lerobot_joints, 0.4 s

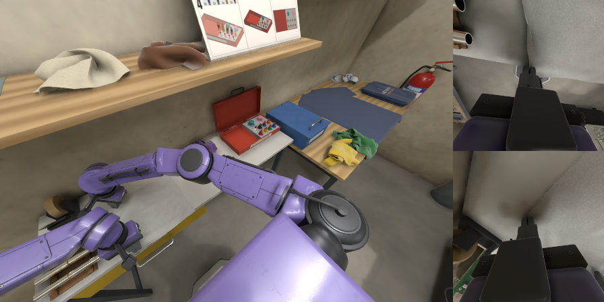R joints 90 -17 64 41 -52 -67 111, 587 152 16, 17 21 -96, -60 -76 -27, 2. L joints 109 42 56 125 68 77 -122, 380 128 27, 0 0 -100, 0 -100 0, 2. Torso joints 732. Base. Head -38 48. Camera 112 -48 617, 53 -41 -74, -62 -79 0
{"right_j1.pos": 90.0, "right_j2.pos": -16.6, "right_j3.pos": 63.5, "right_j4.pos": 40.7, "right_j5.pos": -51.8, "right_j6.pos": -67.3, "right_j7.pos": 111.1, "right_grip.pos": 2, "left_j1.pos": 108.6, "left_j2.pos": 41.7, "left_j3.pos": 56.5, "left_j4.pos": 125.3, "left_j5.pos": 67.9, "left_j6.pos": 77.1, "left_j7.pos": -122.1, "left_grip.pos": 3, "t1.pos": 732.5, "forward.pos": 0.0, "left.pos": 0.0, "turn_left.pos": 0.0, "pan.pos": -38.1, "tilt.pos": 48.0}

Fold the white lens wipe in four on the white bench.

{"right_j1.pos": 91.8, "right_j2.pos": -13.2, "right_j3.pos": 66.0, "right_j4.pos": 43.7, "right_j5.pos": -49.9, "right_j6.pos": -69.9, "right_j7.pos": 103.8, "right_grip.pos": 0, "left_j1.pos": 109.6, "left_j2.pos": 40.3, "left_j3.pos": 58.2, "left_j4.pos": 125.1, "left_j5.pos": 69.6, "left_j6.pos": 78.6, "left_j7.pos": -121.6, "left_grip.pos": 0, "t1.pos": 732.5, "forward.pos": -0.1, "left.pos": 0.0, "turn_left.pos": 0.0, "pan.pos": -38.1, "tilt.pos": 48.0}
